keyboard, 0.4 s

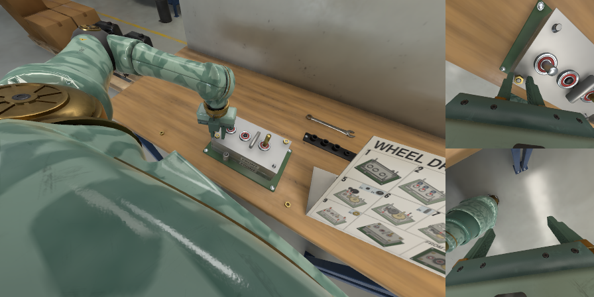R 445 409 -355, 1 100 -1, 77 -1 -64, 110. L -17 433 306, 0 100 0, 98 0 -20, 27. Base. Head 40 60. Camera 539, 0 87 50, 100 0 0

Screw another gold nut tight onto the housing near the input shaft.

L> a1 r1 x27
